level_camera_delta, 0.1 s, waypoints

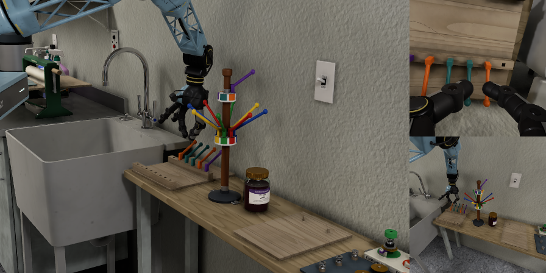R -51 477 1872, -11 99 6, -65 -11 75, 12, tips 0 -19 175, 30 124 157, 0 17 178, -30 125 157. Camera 612, 0 25 97, 100 -1 0

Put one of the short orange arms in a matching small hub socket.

R489537523501500499501t500501499i500500501m500500499r500500501
